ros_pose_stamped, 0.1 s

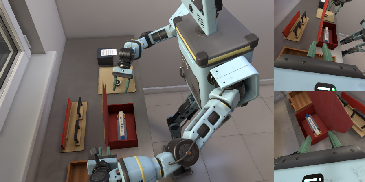R 461 -63 964, 33 70 -64, 90 -43 -1, 58. L 580 319 1008, -9 -86 -50, -100 10 1, 22. Base. Camera 530 771 1841, -13 -67 -73, -98 20 0
right_pose: {position: {x: 0.4613, y: -0.0633, z: 0.9637}, orientation: {x: -0.765, y: -0.483, z: -0.358, w: 0.231}}
right_gripper: {position: 0.0580}
left_pose: {position: {x: 0.5795, y: 0.3193, z: 1.0077}, orientation: {x: 0.584, y: -0.640, z: 0.332, w: 0.373}}
left_gripper: {position: 0.0224}
base: {forward: 0.0000, left: 0.0000, turn_left: 0.000}

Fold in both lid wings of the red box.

right_pose: {position: {x: 0.4634, y: -0.1077, z: 0.9766}, orientation: {x: -0.793, y: -0.434, z: -0.371, w: 0.209}}
left_pose: {position: {x: 0.5795, y: 0.3191, z: 1.0077}, orientation: {x: 0.584, y: -0.640, z: 0.332, w: 0.373}}
